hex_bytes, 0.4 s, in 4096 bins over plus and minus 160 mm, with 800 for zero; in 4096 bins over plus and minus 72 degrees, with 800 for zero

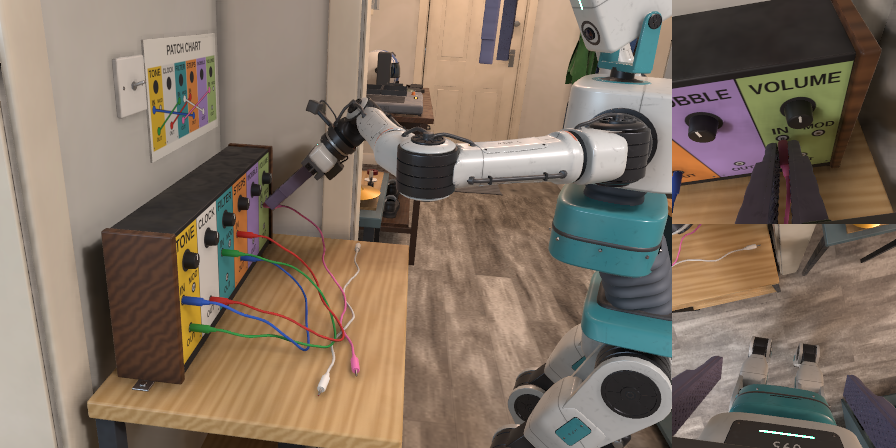R 321 71 1177, 0 100 0, 47 0 88, 128. L -114 373 1117, -70 71 9, 13 1 99, 10. Camera 499, 1 35 94, 100 -4 0

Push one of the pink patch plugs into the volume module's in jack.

803800800800800800000848805832804805800FFF
